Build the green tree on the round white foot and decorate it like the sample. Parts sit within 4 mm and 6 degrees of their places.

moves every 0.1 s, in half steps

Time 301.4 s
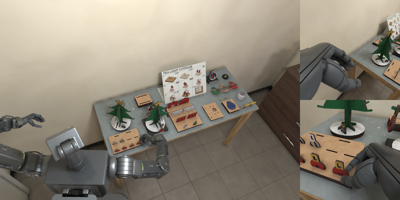C554 R505901443444580477463501593004t513527605i513551606m506537562r492534555l483533550e534833367 L353805424564576494491499400027t513480605i518441606m504441605r490441602l477439592e325722349

Rt500505500i501493500
Rt500505500i501494500
Rt500505500i501495499
Rt500502499
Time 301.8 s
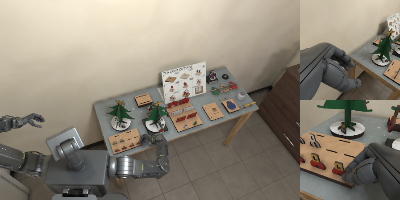C554 R505901443444580477463500593000t513532605i514546606m506537562r492534555l483533550e534833367 L353805424564576494491499400027t513480605i518441606m504441605r490441602l477439592e325722349

Rt501506497i501492497m500500499r500500499l500500498
Rm500500497r500500497
Rt501507498l500500498
Rm500500497l500500498
Rm500500497r499500498
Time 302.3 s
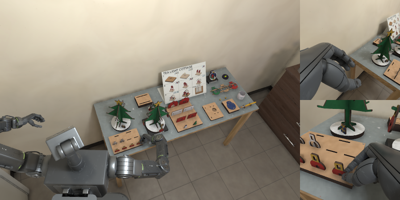C554 R505901443444580477463500593000t513532605i514545606m506537559r492534552l482533548e534833367 L353805424564576494491499400027t513480605i518441606m504441605r490441602l477439592e325722349

hold
hold
R501482497i501492498r500501499l500501499
R496468500500502500500
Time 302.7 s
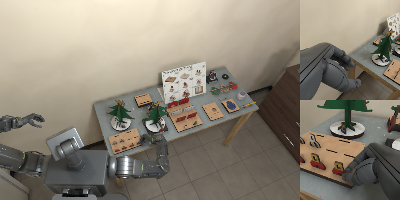C554 R505900443444580477463501593000t513532605i514545606m506537557r491534551l482533547e534833366 L353805424564576494491499400027t513480605i518441606m504441605r490441602l477439592e325722349

R479460512498512501500
R458462527498524501500
R432466533496534502500e512492492
R412468534496540502500
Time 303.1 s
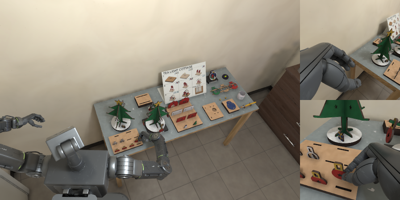C554 R499895446442579482473502596000t513532605i514544606m506537557r492535551l482534546e537831365 L353805423564576494491499400027t513480605i518441606m504441605r490441602l477439592e325722349

R397468526499544503500
R385468520499546503500
R377466513501544506500e471530492
R376466511501544506500
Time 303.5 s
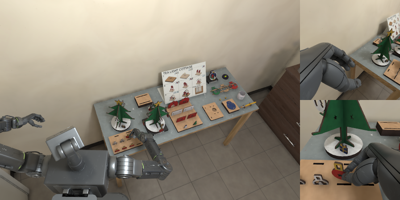C554 R482890451439579495497504600000t513532605i514544606m506537557r492535551l482534546e537831364 L353805424564576494491499400027t513480605i518441606m504441605r490441602l477439592e325722349

R387470515503544505500
R403476521502544504500
R427482524502540504500
R447490524502532504500
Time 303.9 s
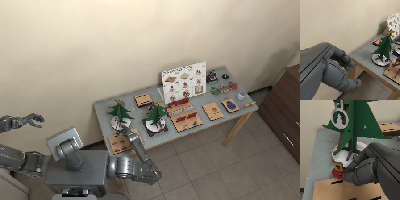C554 R464886454437577510520503598000t513532605i514544606m506537557r492535551l482534546e521844360 L353805423564576494491499400027t513480605i518441606m504441605r490441602l477439592e325722349

R469494515501522502500
R486498507
hold
hold
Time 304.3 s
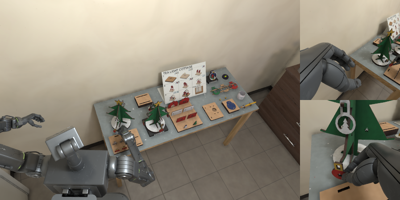C554 R460885457438577516529503596000t513532605i514544606m506537557r492535551l482534546e513848359 L353805424564576494491499400027t513480605i518441606m504441605r490441602l477439592e325722350

hold
R503500505497498504500
R503500512495496504500
R505500515495496504500
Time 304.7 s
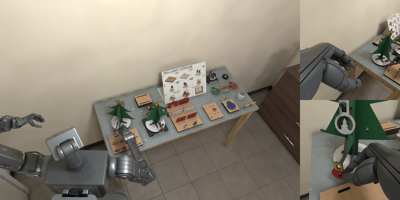C554 R460885458436576514528505596000t513532605i514544606m506537557r492535551l482534546e514848360 L353805423564576494491499400027t513480605i518441606m504441605r490441602l477439592e325722349

R506500513
R505500511
R504498507
R503498505
